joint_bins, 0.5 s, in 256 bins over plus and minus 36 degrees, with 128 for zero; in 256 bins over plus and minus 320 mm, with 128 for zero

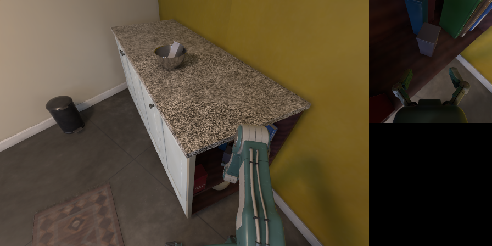R joints 16 77 97 8 -44 -8, 586 -182 157, 71 -30 -64, -31 -95 10, 70. Base. Camera 24 146 1067, 72 -6 -70, -9 -100 0

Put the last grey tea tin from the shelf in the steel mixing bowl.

116 183 40 175 146 130 255 128 128 128
